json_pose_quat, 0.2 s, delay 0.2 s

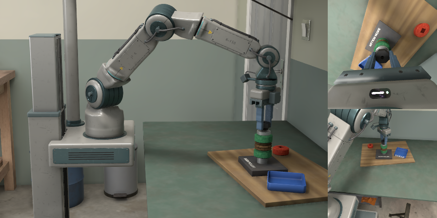R 600 -254 164, 0 0 -100, 74 67 0, 38. Base. Camera 193 -1747 549, 5 98 -22, 100 -5 0
{"arm": {"position": [0.600, -0.254, 0.164], "rotation": [0.000, 0.405, 0.914, 0.001], "gripper": 0.038}, "base": [0.000, 0.000, 0.000]}

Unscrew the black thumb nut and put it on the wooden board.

{"arm": {"position": [0.598, -0.254, 0.163], "rotation": [0.002, 0.417, 0.909, 0.005], "gripper": 0.050}}
